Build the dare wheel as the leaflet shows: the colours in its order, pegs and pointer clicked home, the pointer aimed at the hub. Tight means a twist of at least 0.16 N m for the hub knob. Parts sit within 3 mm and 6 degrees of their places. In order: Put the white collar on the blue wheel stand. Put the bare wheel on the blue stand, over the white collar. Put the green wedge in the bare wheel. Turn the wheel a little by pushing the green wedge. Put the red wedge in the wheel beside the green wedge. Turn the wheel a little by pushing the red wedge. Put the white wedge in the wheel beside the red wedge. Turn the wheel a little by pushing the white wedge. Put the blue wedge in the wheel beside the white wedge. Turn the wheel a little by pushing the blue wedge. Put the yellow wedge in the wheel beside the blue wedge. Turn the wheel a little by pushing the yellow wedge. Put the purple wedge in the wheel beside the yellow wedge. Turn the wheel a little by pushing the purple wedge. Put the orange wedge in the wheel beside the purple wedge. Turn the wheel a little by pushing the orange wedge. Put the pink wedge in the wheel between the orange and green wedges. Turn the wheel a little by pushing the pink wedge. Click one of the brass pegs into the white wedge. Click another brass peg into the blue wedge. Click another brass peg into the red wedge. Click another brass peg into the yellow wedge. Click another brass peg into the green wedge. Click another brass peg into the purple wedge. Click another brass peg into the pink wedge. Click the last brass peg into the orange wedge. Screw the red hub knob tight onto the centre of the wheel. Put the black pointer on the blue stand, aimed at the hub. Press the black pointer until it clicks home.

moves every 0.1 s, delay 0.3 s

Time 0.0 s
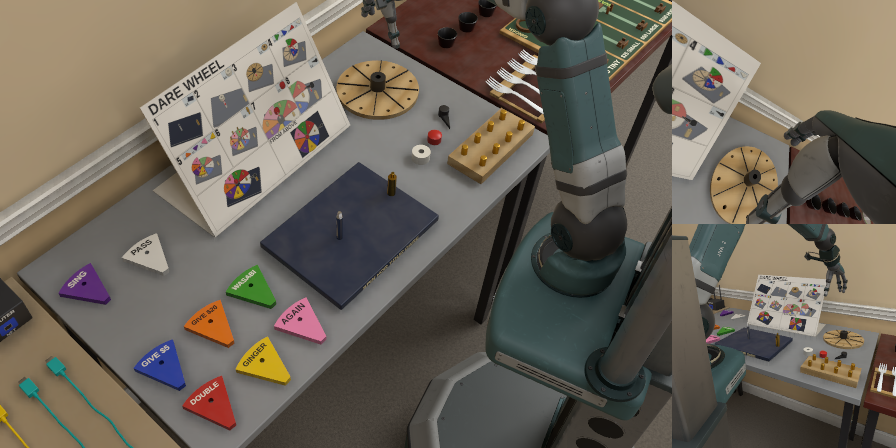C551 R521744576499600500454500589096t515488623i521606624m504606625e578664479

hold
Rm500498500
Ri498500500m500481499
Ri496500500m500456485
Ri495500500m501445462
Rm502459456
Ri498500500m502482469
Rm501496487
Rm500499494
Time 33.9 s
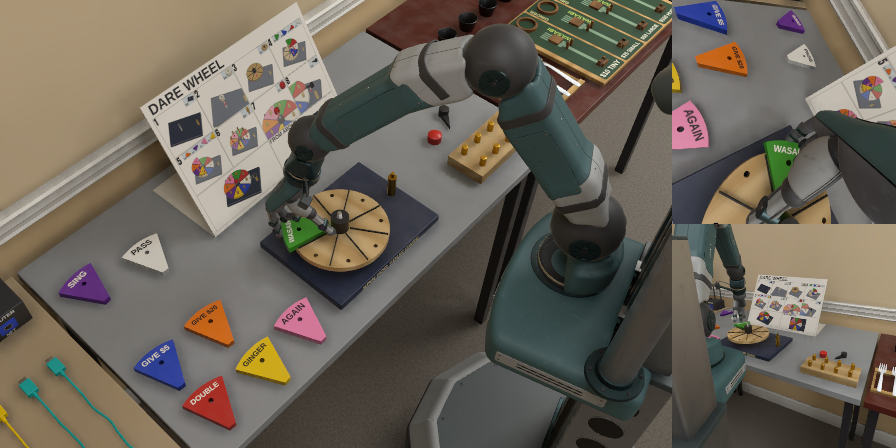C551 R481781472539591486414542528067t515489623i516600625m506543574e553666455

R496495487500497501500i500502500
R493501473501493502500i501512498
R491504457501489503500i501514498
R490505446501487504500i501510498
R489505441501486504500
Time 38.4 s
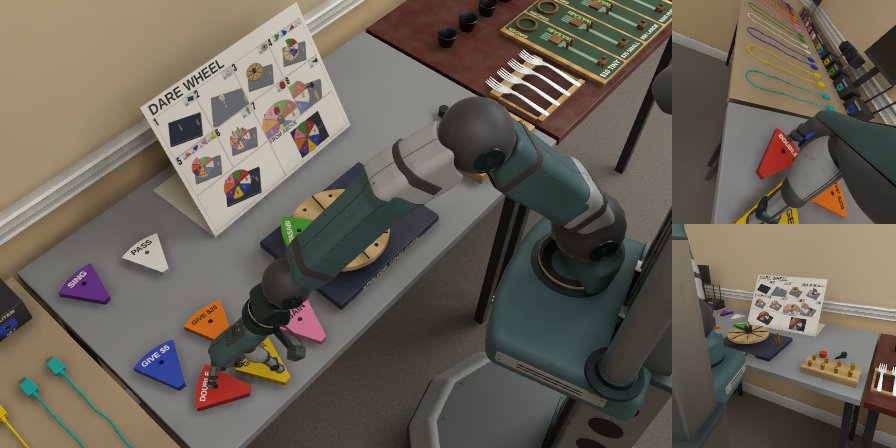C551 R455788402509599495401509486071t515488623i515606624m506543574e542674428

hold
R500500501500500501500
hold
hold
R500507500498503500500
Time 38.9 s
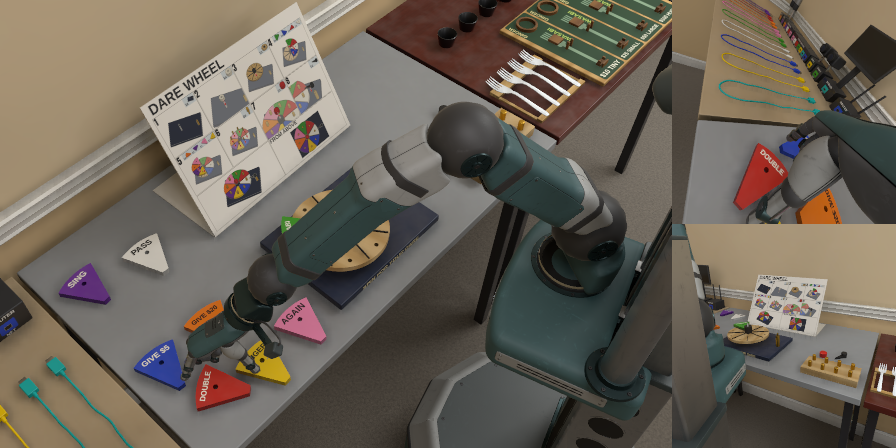C551 R449787402504600491400504491071t515488623i515606624m506543574e540676428

R500516499496505500500
R500525499496506499500
R500529499496505499500
R500525499497503500500
R501517499
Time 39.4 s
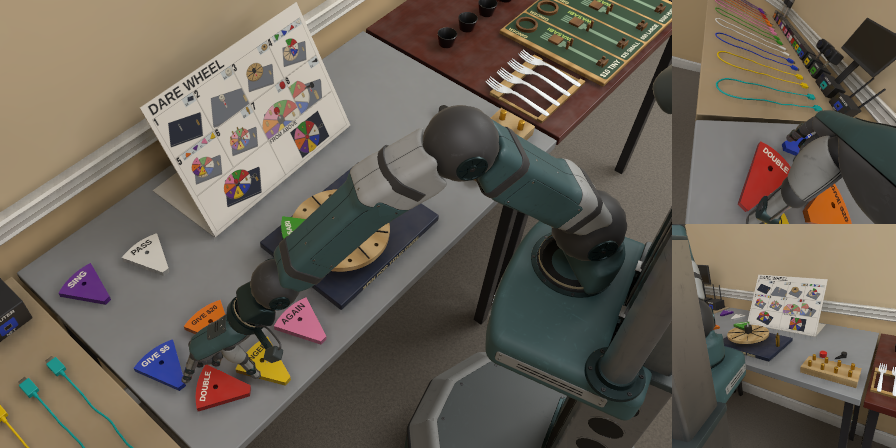C551 R449793402504599487400504497071t515488623i515606624m506543574e537679427

R501508499
R500503500
hold
R500500500500500500500
Rt500509501i500496501
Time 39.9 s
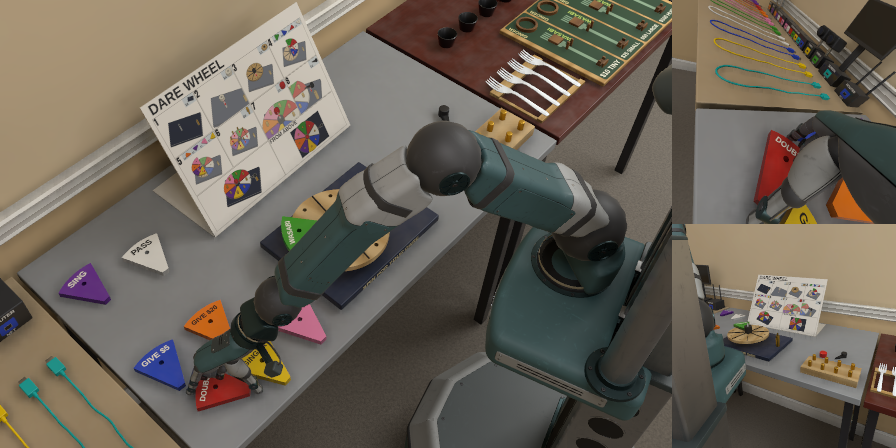C551 R449801401504599484400504500071t515488623i515606624m506543574e533683426

hold
R500500500501499500500t500508501i500495501
Rt500502500i500494501
Rt500506501i500490502
R501500500501499500500t500513502i500485503m500500497
Rt500519502i500482503
R500500500502497500500m500500497
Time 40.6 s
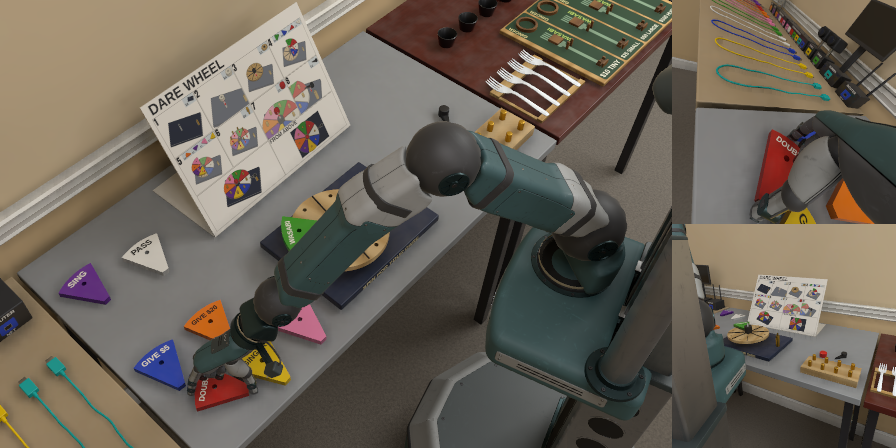C551 R449801401504599485400503499062t515495624i515601625m506543574e533683426

R500500499504494500500t501519501i501481502m500500497
R500500498507490500500m500500497
R500500498508488501500m500500497
R500500499507489501500
R500500499505493501500i500482503m500500497
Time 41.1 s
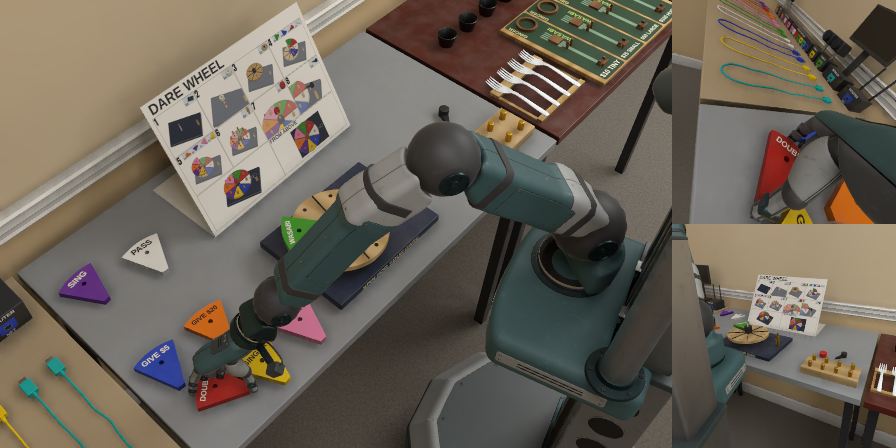C551 R449801401504599490400503492060t515497624i515599625m507543569e533684426

R500500499501499500500
R500499500498503499500
R501491502498503499500m500501498
R501479504499502500500
R503462508500502500500
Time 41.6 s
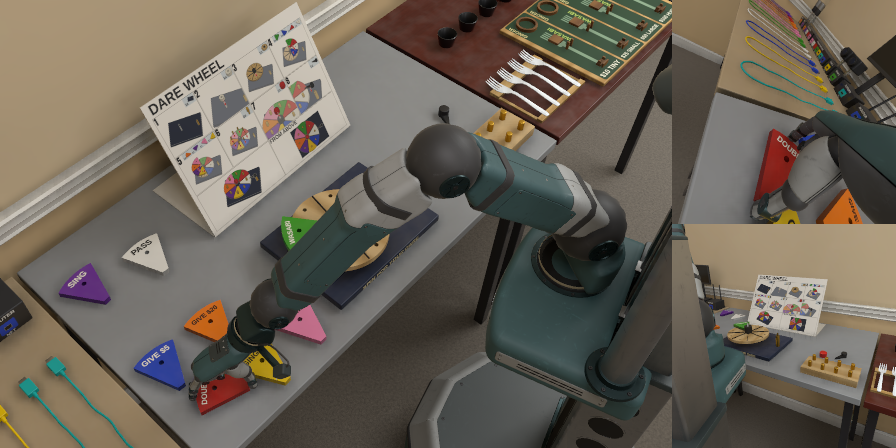C551 R449801401504600498402503480060t516497624i515600625m507543565e534684426

R505451515500502500500
R509452527500504500500t500518501m500501499
R513461540500507499500
R517477551500509499500
R519491557500511500500
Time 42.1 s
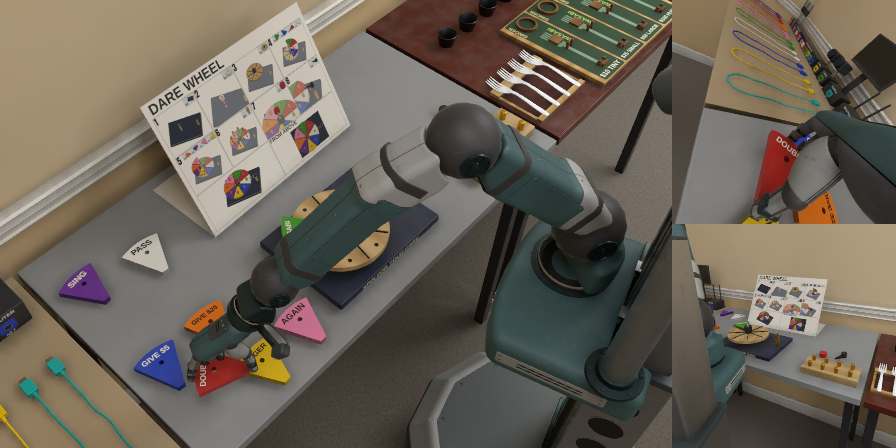C551 R450783406503600497401503485060t516497624i515600625m507544564e544672431

R520498560500512500500
R520499561500512499500
R520500562501512499500
R520501562501512500500
R520500562500513500500
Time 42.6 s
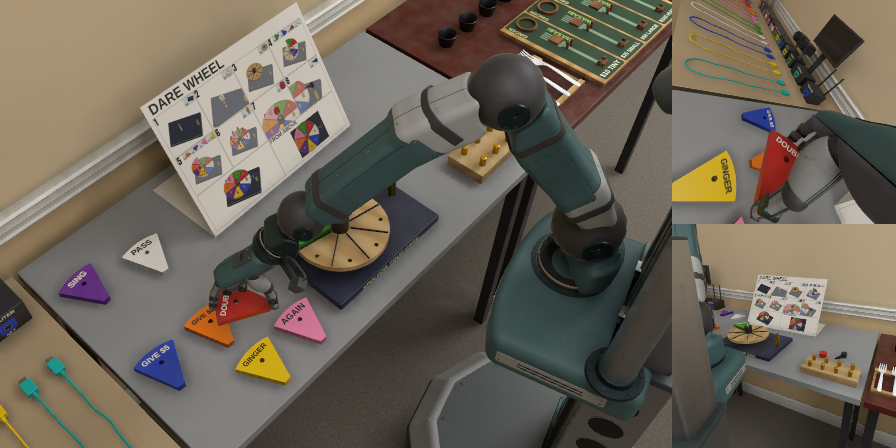C551 R460775434503600496400503504061t515496624i515599625m507545563e555663441

R520500563500514500500
R521501564501514500500
R521501563501514499500
R520501561501513499500
R519504556501512500500
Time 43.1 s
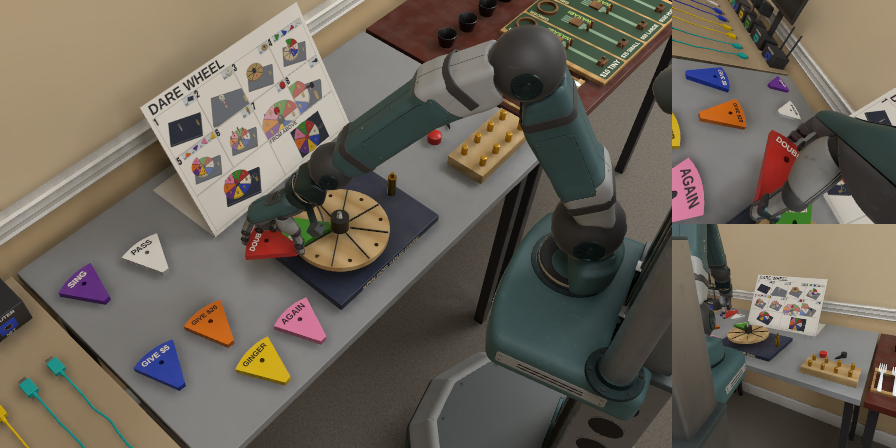C551 R471775466502600495404503528061t515496624i515599625m507545563e562661450

R513511539500509500500
R507515521
R503511509501501500500
R502504504
hold
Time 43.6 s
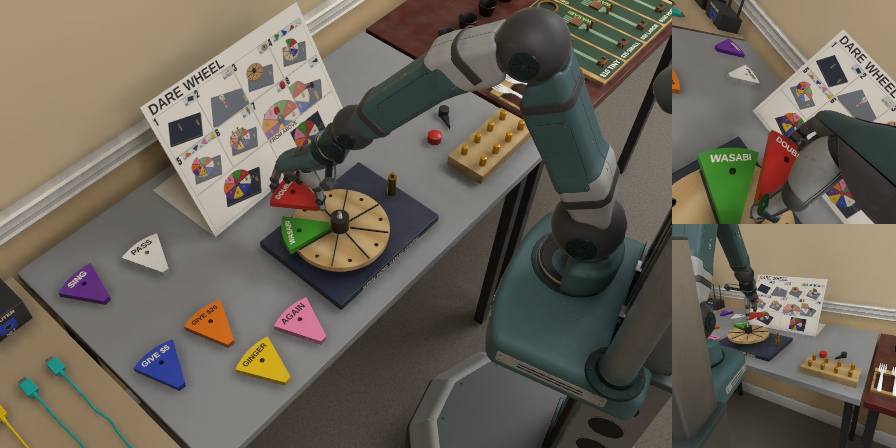C551 R480777490501600495412504547061t515496624i515599625m507545563e563661457

hold
R502509499
R503517498
R502518499
R501514500
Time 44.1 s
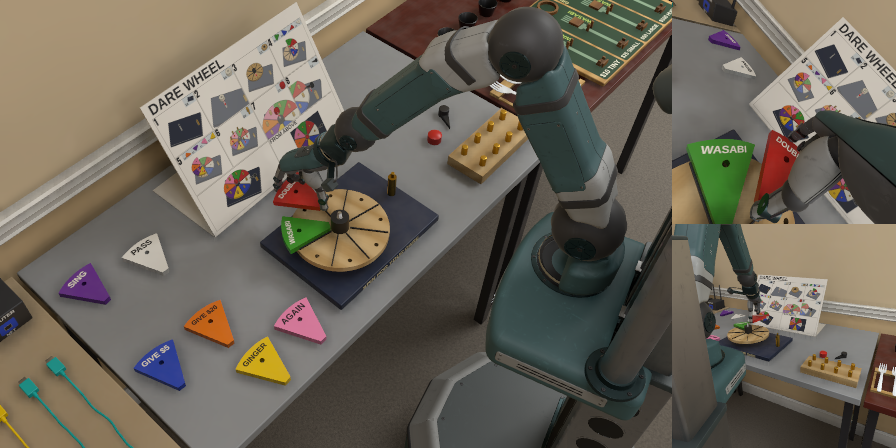C551 R480780493501600496412503547061t515496624i515599625m507545563e561663459

R501508500
hold
hold
R499499500499500498500t500514501i501487502
R499498501499500497500t500505501i500496501
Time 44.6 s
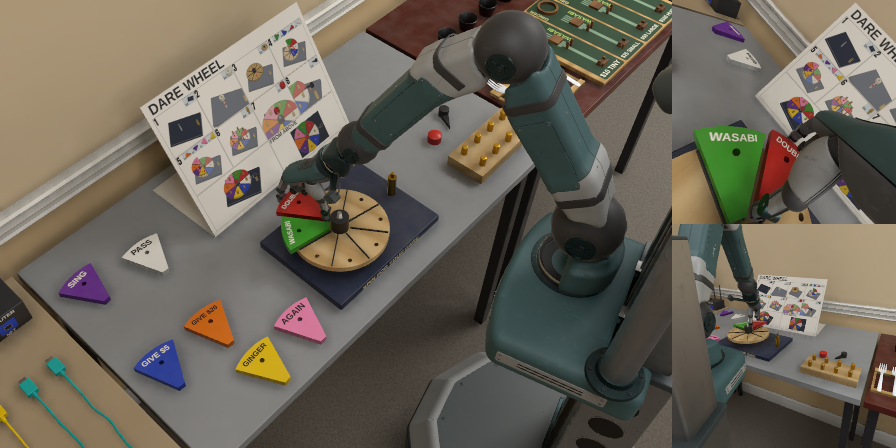C551 R481787492501600495412503547061t515496624i515599625m507545563e557665460

R499498501499500497500t500499500i500501500
R499498501499500497500t500497500i500503499
R498496501497500494500t500496500i500504499
R497494501495500490500t500492498i500505498m500499505
R497492502494500487500t500495499i500503499m500499506
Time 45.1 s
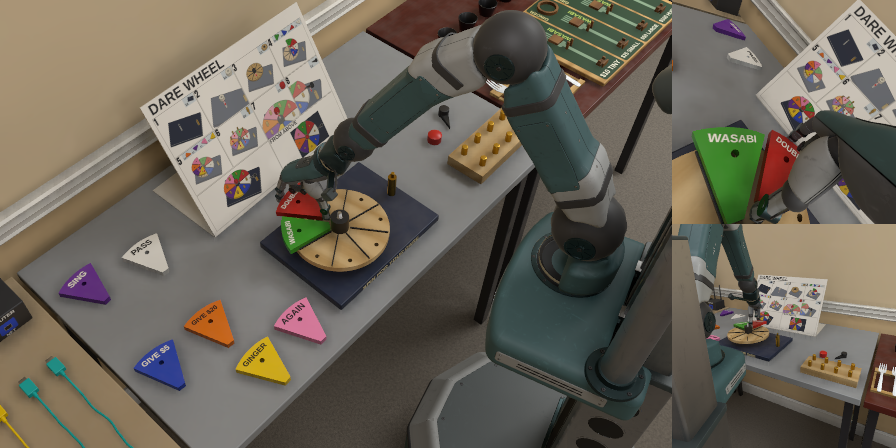C551 R481787492505600494412507547064t515494624i515601625m507545563e557665461

R498492503493500485500m500500506
R500492502493500485500m500500506
R503494501494500487500m500499505
R506496498496500492500m500499504
R509499496498500496500
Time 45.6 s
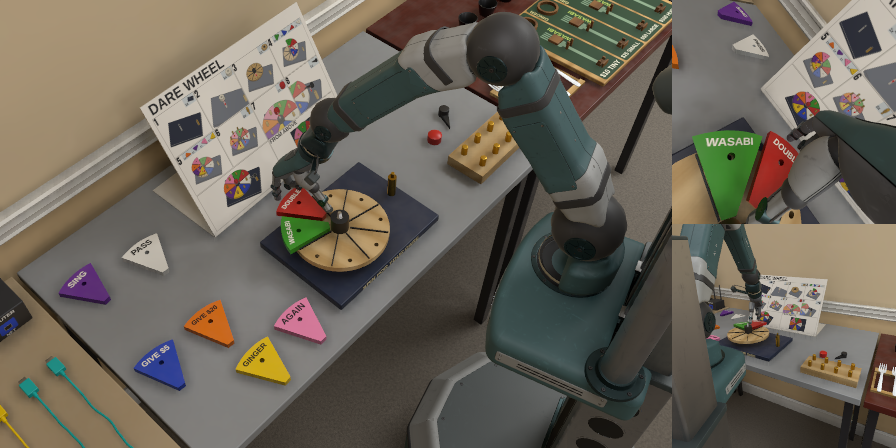C551 R481783493526595484416531545073t515487623i515606623m507544569e553668463

R509499495
R508500495
R504500495500499500500
R499500494500498500500
R495500488500497500500i500496502
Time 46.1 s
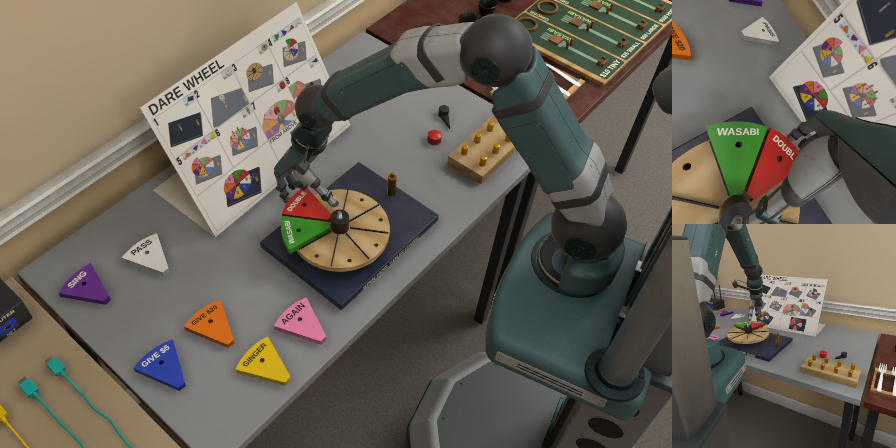C551 R485781491536591479420542543072t515487623i515606623m507543574e554667462

R494500482500495499500
R494500476500493499500i501495502
R496501473500492500500i501494502
R499501474500493500500
R502500478500494499500i500493502
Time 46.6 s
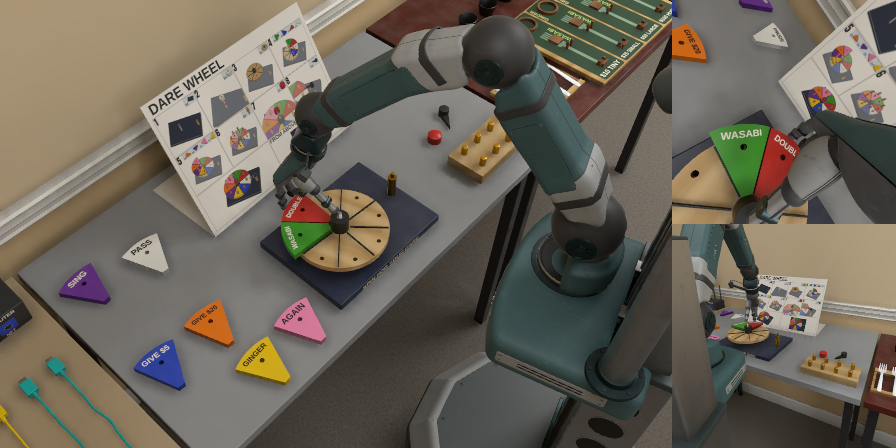C551 R483781485538591481418542538074t515487623i515609622m507543574e553667459

R502500484500496499500
R502501490500498500500i499493502
R502500496500499500500i498493502
R502500499
Ri498493502
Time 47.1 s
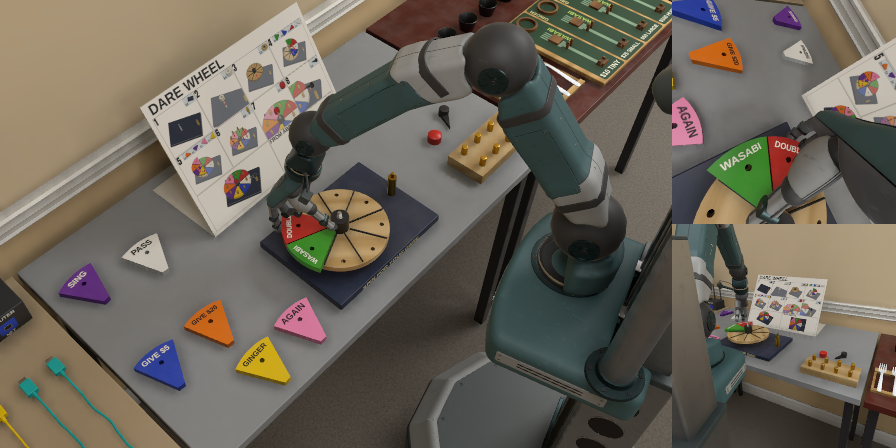C551 R483781474540591486414542529073t515487623i517607623m507543574e554666455

Ri498491502
Ri499490502
Ri499489503
Ri499488503
Ri498486503
Ri498485503
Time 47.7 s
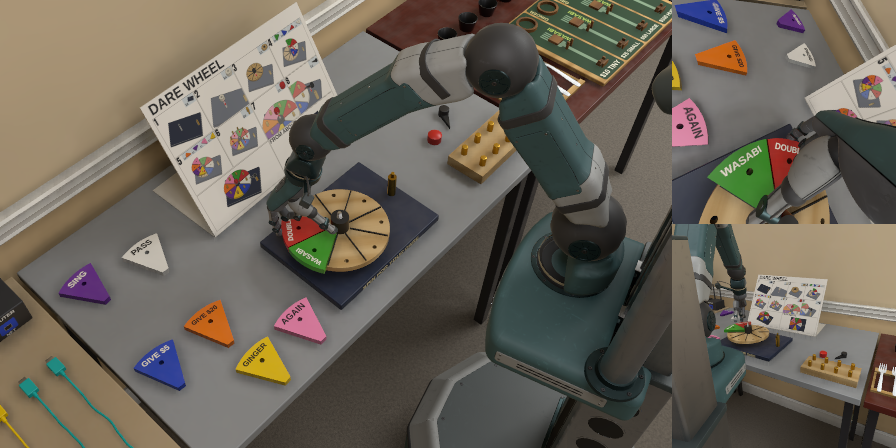C551 R482782473539591487414542528072t515487623i516605623m507543574e554666455

Rt500503501i498482504
R500500501
R496499500500500499500t500503501
R495494500
R495488501500500500500
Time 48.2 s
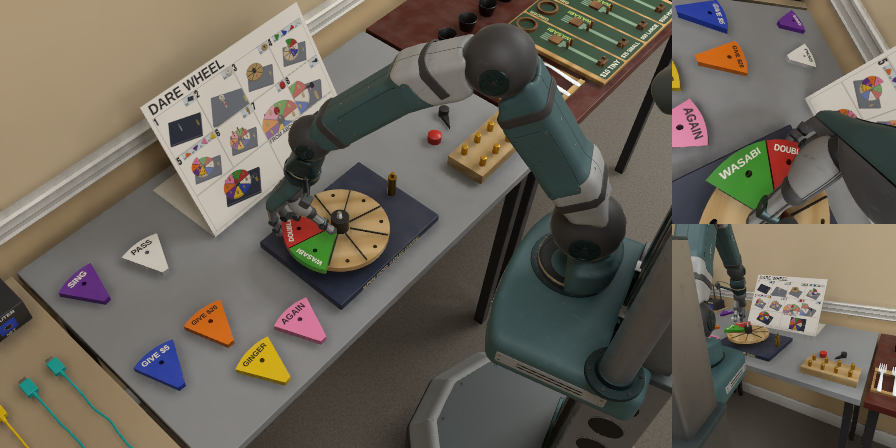C551 R482781473539591487413541528069t515489623i516602625m507543574e553666455

R491491502500501501500i499492501
R482498502500504503500i500508499
R467504501500507507500i501514498
R455506501500509510500i501513497
R447507502499510512500
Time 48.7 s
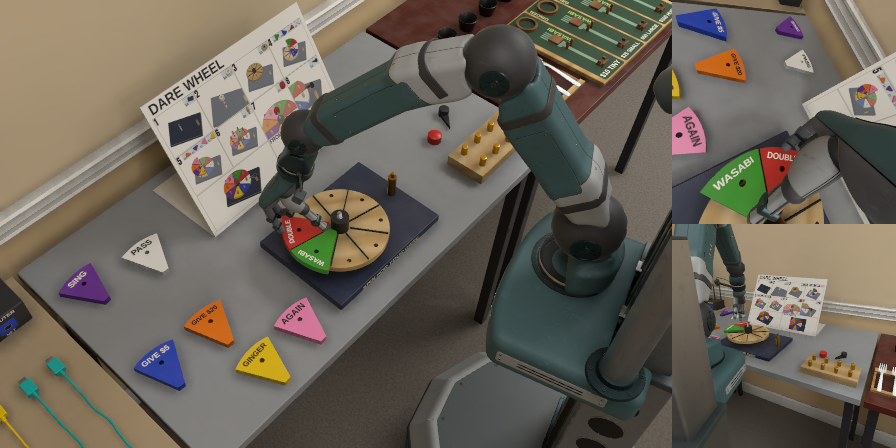C551 R477778473538591486413541529059t515491624i514587628m507543574e551667455

R443507502498511513500
R443507502498512514500
R443507502497511514500
R442508502497511514500
R442508502496511515500
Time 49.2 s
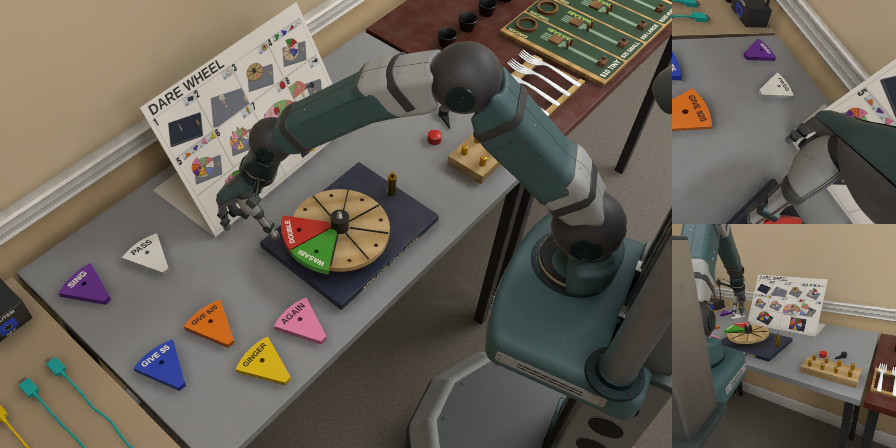C551 R450782473517596479414525544067t515491624i515602625m507543574e539678456

R445507501495511514500
R449507501495510513500
R460506502496507511500
R473504502498505508500
R486501501499503505500
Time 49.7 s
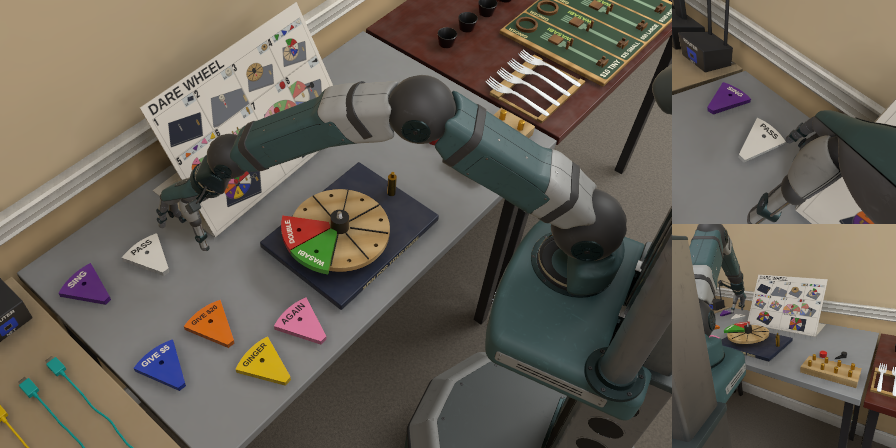C551 R419786474489595471420509560067t515491624i515602625m507543574e525696457

hold
R499500500500500501500
hold
Rt500498499i500503499
R500507499t500497499
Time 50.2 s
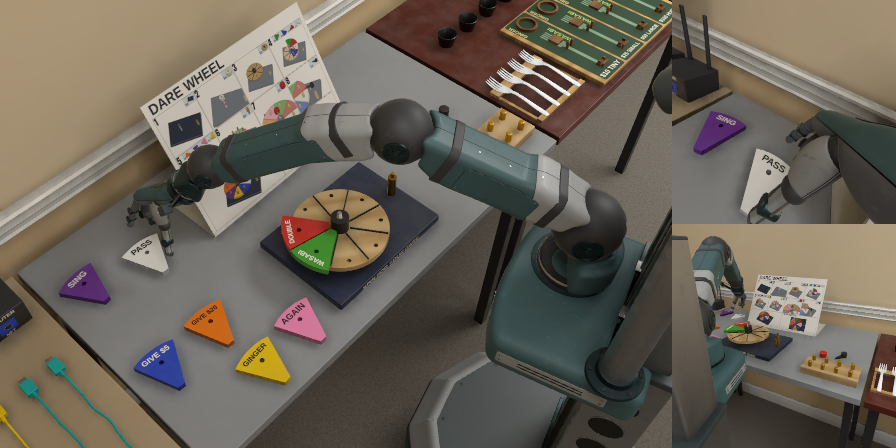C551 R408787474478593469423503564067t515491624i515602625m507543574e522702458

R499515498499501501500
R497523496
R496528495499501501500
R497525495
R498518497
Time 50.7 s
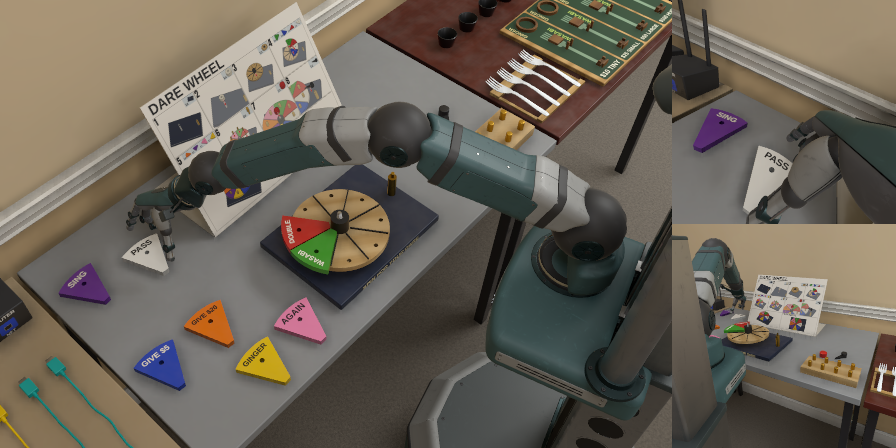C551 R408793473477592468424503565071t515488623i515605624m507543574e521705458

R499509499500500500500
hold
hold
hold
hold
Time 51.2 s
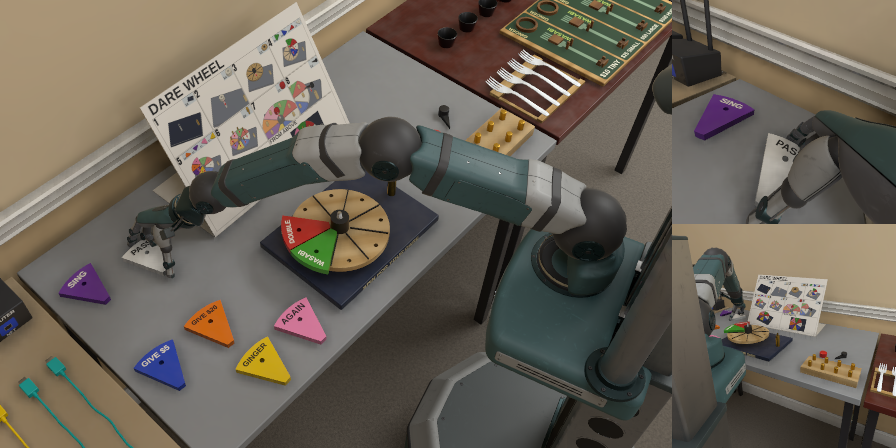C551 R406801472477592468424503565071t515488623i515605624m507543574e519711457

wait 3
Rt500509502i500489502
hold
R500500500501499500500t500508501
R500501499501499499500t500503501i500496501
Rt500509502i500490502m500500498
R500501499501499499500t500515502i500483502m500500497
R500501499503496498500t500518502i500481502m500500497
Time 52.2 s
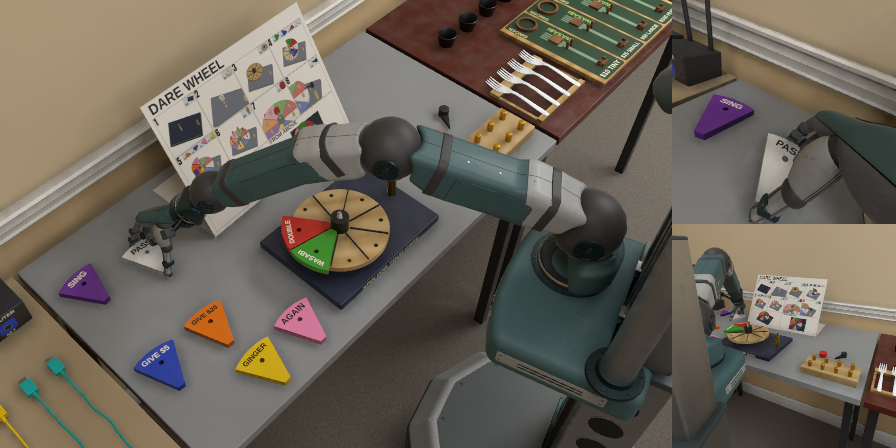C551 R406801472477592468423503564062t515494624i515599625m507543574e519711457

R499501498505493496500i501481502m500500497
R498501498508489494500m500500497
R498501498510485492500m500500497
R498501497513480492500m500500497
R499501496515477493500
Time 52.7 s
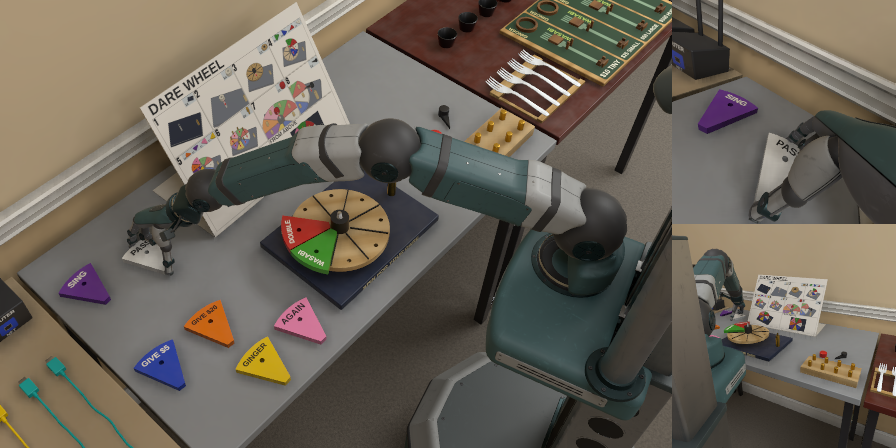C551 R406801472485595473417503556061t516495625i515598625m507543570e518713457

R499501496514478494500m500500497
R499501497512481496500
R499501498509486498500m500500497
R500501498506491498500
R500501499499501500500
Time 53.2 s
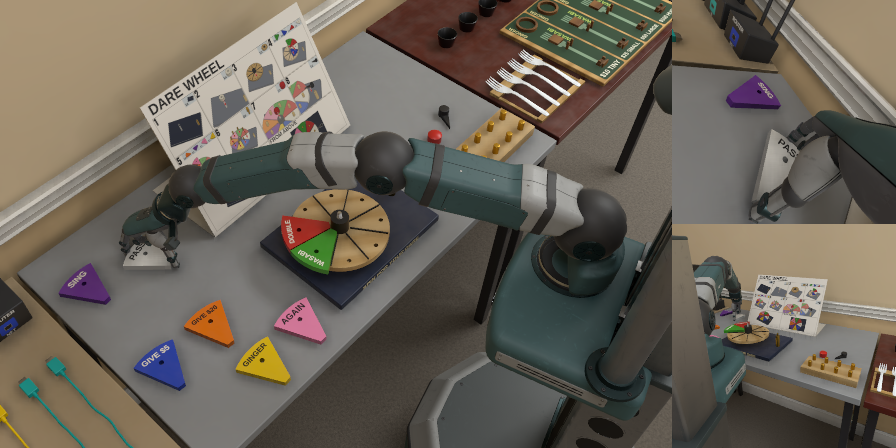C551 R406801472502600494403503526061t516495625i515598625m507544566e516718456

R500500500494509501500m500501499
R501493501495508501500
R503482501498503500500
R507466502
R513455503500501500500
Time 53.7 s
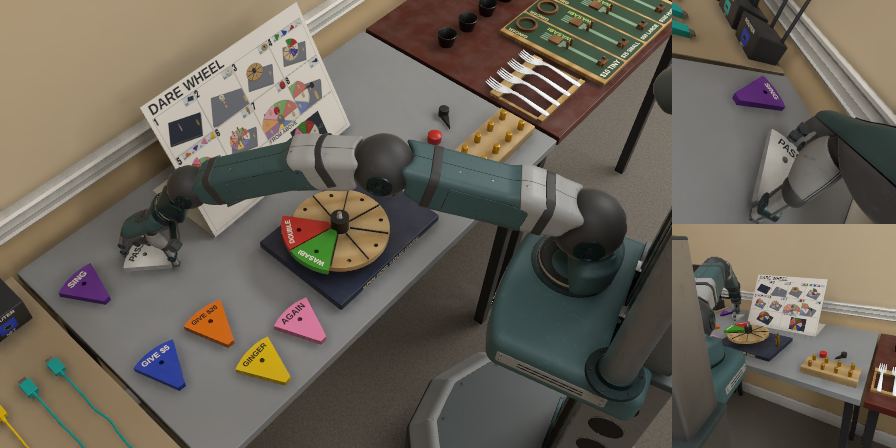C551 R406800472502600495403503524061t515495625i516598625m507544563e517717456

R526456503
R540465502500502500500
R550479501
R556491501500502499500
R558498504500503499500
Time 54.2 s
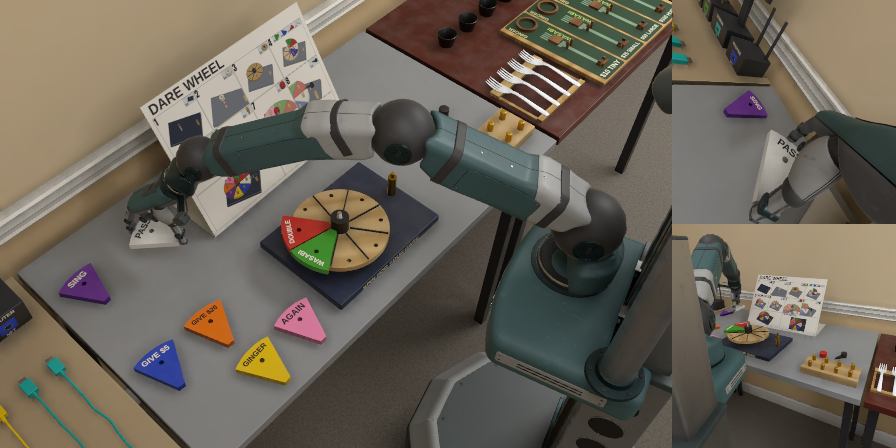C551 R418780473501600494404502527061t515495625i516598625m507545563e526694456

R558500507500503499500
R556501513500505499500
R555501520500506499500
R553501525500507499500
R551500529500508499500
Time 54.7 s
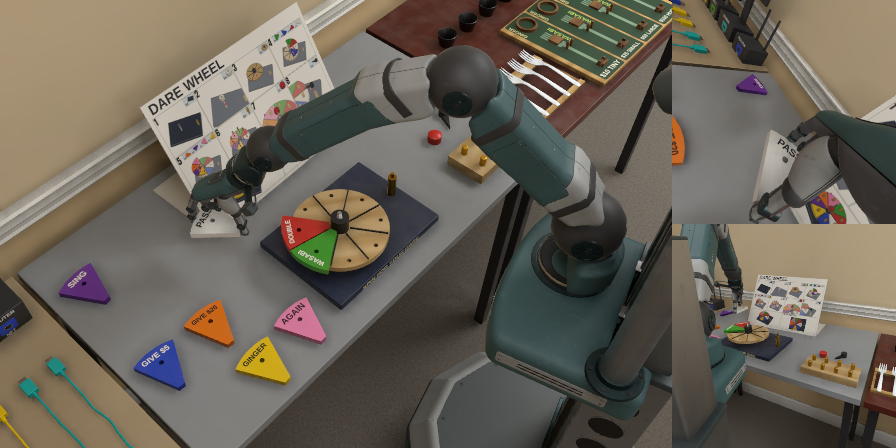C551 R445778475501600495405502531061t515495625i516598625m507545563e541675455

R548501530500509499500
R544502528500509499500
R532504521500507499500
R520506514500504499500
R510505508500502499500
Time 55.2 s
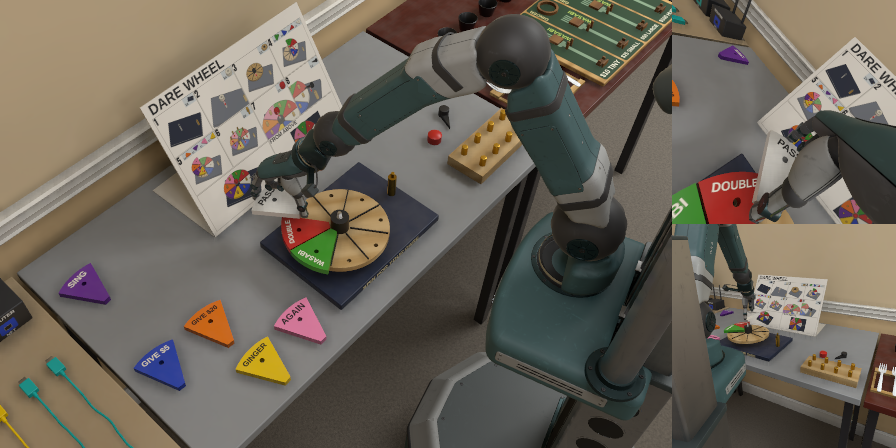C551 R475778489500600494411502546061t515495625i516598625m507545563e560663458

hold
hold
hold
hold
hold
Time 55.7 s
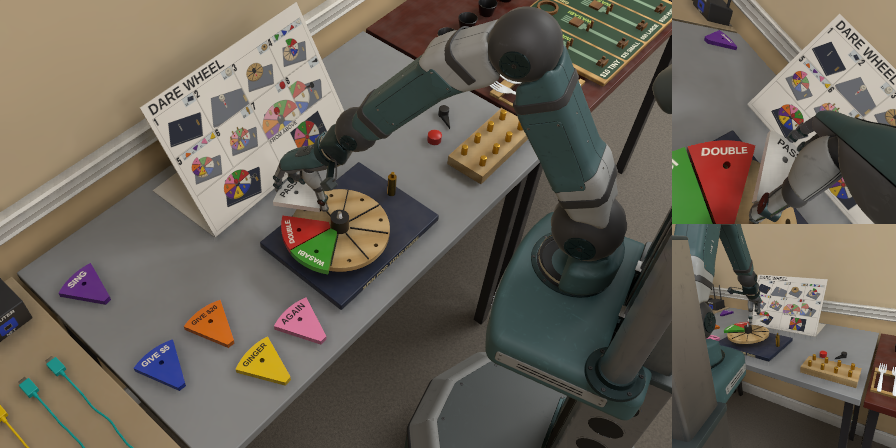C551 R480780493500600494413503550061t515495625i516598625m507545563e562662459

R502508500
R504516499
R503518499
R501514500
R500508500
hold
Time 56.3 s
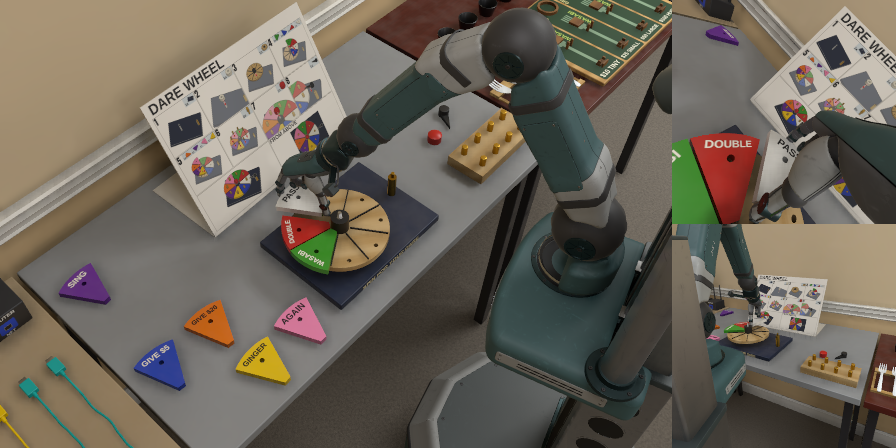C551 R482785493501600494413504550061t515495625i516598625m507545563e559664460

hold
hold
R500499501500500499500t501513502i500486502
R499498501499500497500t500504501i500495501
R499498501499500497500t500499500i500501500
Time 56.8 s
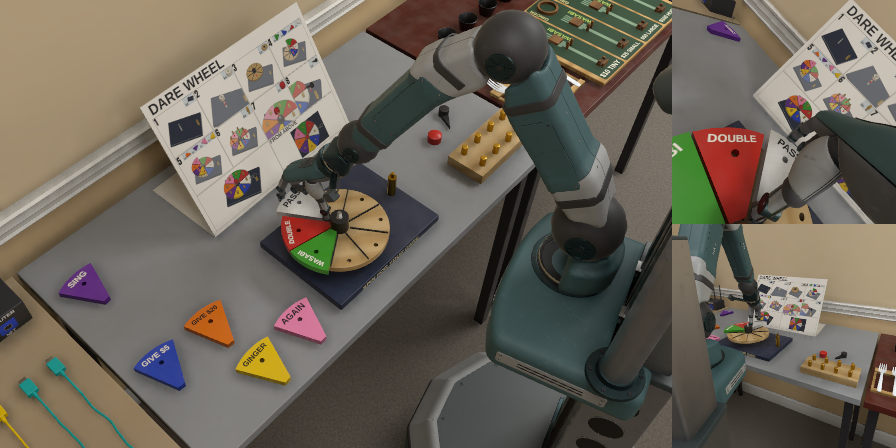C551 R482787493501600494413503550061t515495625i516598625m507545563e557665461

R499498501499500497500t500497500i500503500
R498496501497500494500t500496499i500505499
R497494501495500490500t500495499i500507499m500499505
R497493502494500487500t500497499i500505499m500498507
R498492503493500485500m500498507
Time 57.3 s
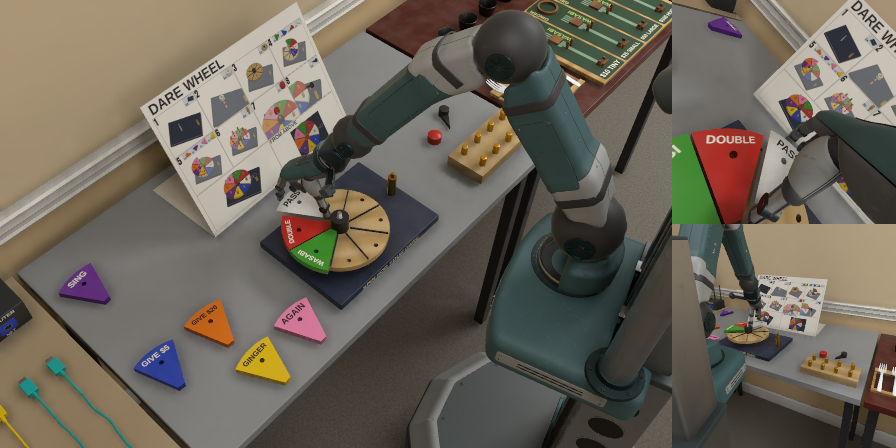C551 R481786493507599491414511549067t515491624i515602625m507545563e557665461

R500492502493500485500m500500506
R502494500494500487500m500501505
R506497497496500492500
R510499495498500496500i500499500
R510499495
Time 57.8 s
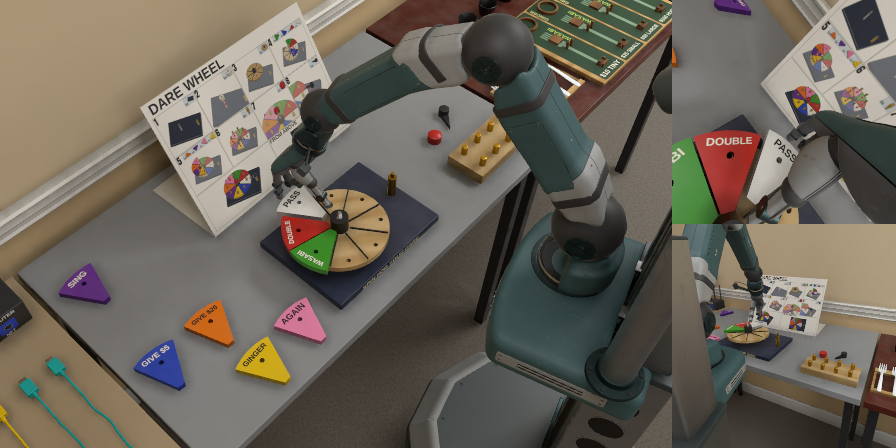C551 R482782493532592479420538546071t515488623i515606623m507543573e553668463

R507500495500499499500
R503500495
R499500494500498500500
R496500488500496500500
R493500482500494500500i500496502
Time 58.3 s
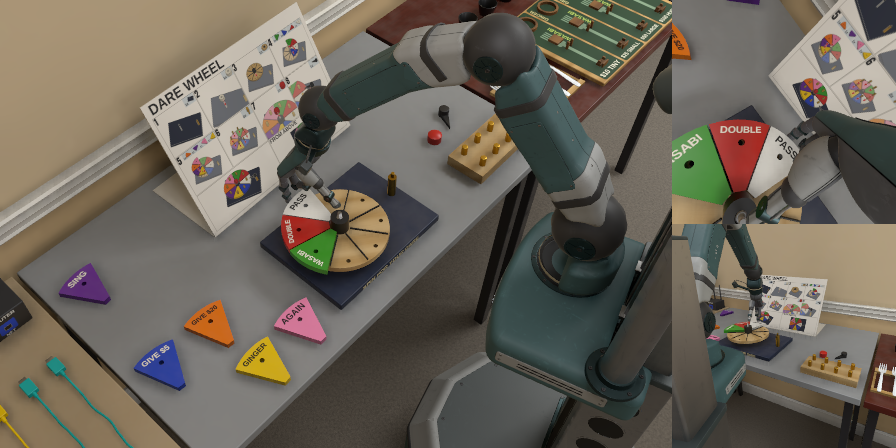C551 R485781491536591478421542545073t515488623i515608622m507543574e554667462

R493500476500492499500
R495500472500491499500i500494502
R499500473500492500500
R501501477500493500500i500494502
R502501484i500494502
